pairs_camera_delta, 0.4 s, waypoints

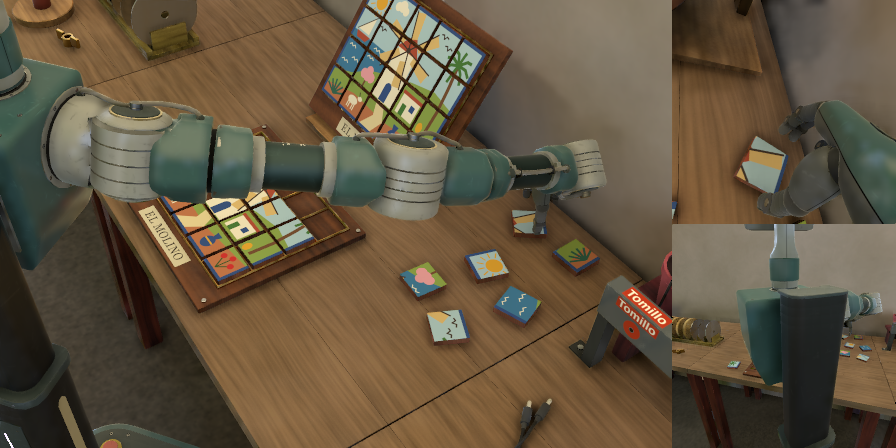R 350 -26 1417, -2 69 72, 7 -72 69, 71, tips 15 4 125, 24 90 126, 6 90 125, -10 40 66, -22 39 60. Base. Camera 1848, 1 -71 -71

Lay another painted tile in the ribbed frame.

position x=+0 y=+23 z=+27 rotation rx=-0.1 ry=-0.1 rz=-0.1 grip=+1 thumb thumb_x=+0 thumb_y=+0 thumb_z=+0 index index_x=+0 index_y=+0 index_z=+0 middle middle_x=+0 middle_y=+0 middle_z=+0 ring ring_x=+0 ring_y=+0 ring_z=+0 little little_x=+1 little_y=+1 little_z=-1 | base forward=+0 left=+0 turn_left=+0.0
